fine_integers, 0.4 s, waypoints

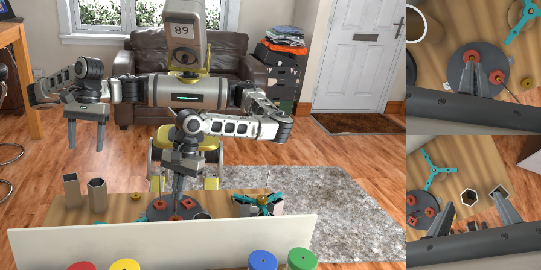R 437 -271 218, 34 -4 -94, -12 -99 0, 66. L 496 -13 108, 22 -12 -97, -46 -89 0, 2. Base. Camera 1234 11 675, -89 4 -45, 2 100 6
43689,-27078,21784,30676,-1916,5368,6629,49610,-1314,10807,29678,-7310,3817,240,0,0,0

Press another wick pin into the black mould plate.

43665,-27059,21860,30702,-1834,5431,6629,49493,-1294,11111,29776,-7338,3587,2040,-45,15,-2
